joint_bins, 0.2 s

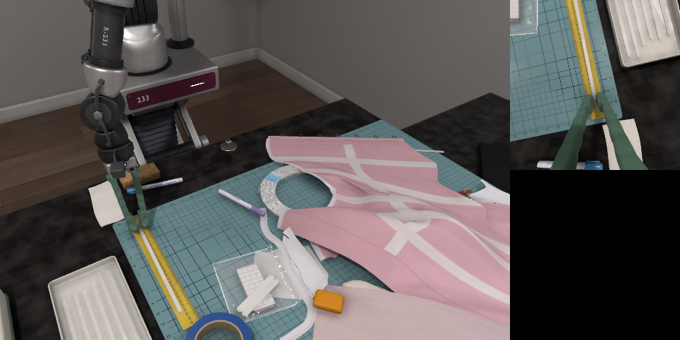R joints 12 48 -19 119 -87 -20 68, 493 -201 27, 25 -1 -97, -2 -100 0, 6. Torso joints 188. Camera 1145 -305 657, -66 41 -62, 53 85 0

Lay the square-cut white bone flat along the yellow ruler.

128 128 128 128 128 128 128 48 128
